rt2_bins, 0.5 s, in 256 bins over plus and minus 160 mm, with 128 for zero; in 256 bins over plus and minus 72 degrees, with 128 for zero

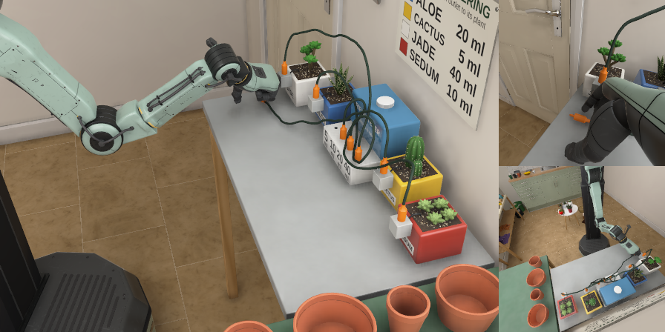R 632 289 32, -22 43 -87, 89 46 0, 48, tips 20 10 149, 20 102 150, 7 53 90, -13 49 80. Camera 792 -1160 907, -10 79 -61, 99 9 -5

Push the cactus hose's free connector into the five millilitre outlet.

0 118 122 119 128 128 139 149 128 128 128 128 128 128 129 128 128 128 128 128
